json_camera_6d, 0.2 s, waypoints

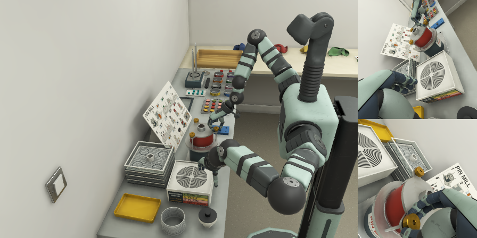R 191 49 1558, 5 83 56, -100 1 8, 19, tips 13 22 104, 20 53 105, 6 55 105, -8 34 48. L 121 217 1160, 5 83 55, 31 51 -80, 81, tips 13 11 103, 18 -89 104, 3 -90 105, -11 -90 102. Base. Camera 1118, -5 -83 -55
{"right": {"position": [0.191, 0.049, 1.558], "rotation": [-0.060, 0.562, -0.825, -0.997, 0.010, 0.080], "gripper": 0.019, "thumb": [0.013, 0.022, 0.104], "index": [0.020, 0.053, 0.105], "middle": [0.006, 0.055, 0.105], "ring": [-0.008, 0.034, 0.048]}, "left": {"position": [0.121, 0.217, 1.160], "rotation": [0.950, -0.210, 0.231, 0.308, 0.510, -0.803], "gripper": 0.081, "thumb": [0.013, 0.011, 0.103], "index": [0.018, -0.089, 0.104], "middle": [0.003, -0.090, 0.105], "ring": [-0.011, -0.090, 0.102]}, "base": [0.000, 0.000, 0.000]}

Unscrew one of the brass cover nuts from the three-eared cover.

{"right": {"position": [0.193, 0.050, 1.559], "rotation": [0.613, 0.409, -0.676, -0.788, 0.375, -0.488], "gripper": 0.005, "thumb": [0.014, 0.038, 0.099], "index": [0.019, 0.045, 0.102], "middle": [0.005, 0.046, 0.101], "ring": [-0.008, 0.034, 0.049]}, "left": {"position": [0.120, 0.217, 1.159], "rotation": [0.954, -0.202, 0.222, 0.296, 0.508, -0.809], "gripper": 0.081, "thumb": [0.013, 0.010, 0.103], "index": [0.018, -0.090, 0.104], "middle": [0.003, -0.090, 0.105], "ring": [-0.011, -0.090, 0.102]}, "base": [0.000, 0.001, 0.000]}
